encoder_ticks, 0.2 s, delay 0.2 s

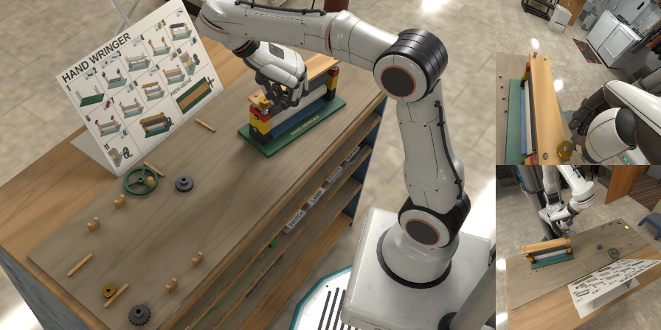R joints 16 16 90 -70 132 96, 461 -211 193, 0 0 -100, -94 -35 0, 4, tips 17 58 174, 33 83 178, 9 83 178, -14 57 94, -30 55 85. Torso joints 410. Camera 213 754 1172, 20 -59 -78, -94 -33 1
2226,2232,3071,1256,3550,3139,4,17,58,174,33,83,178,9,83,178,-14,57,94,-30,55,85,410

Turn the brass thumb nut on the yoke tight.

2226,2240,3062,1256,3548,3142,61,34,9,178,33,94,178,9,94,178,-14,57,94,-30,56,85,410
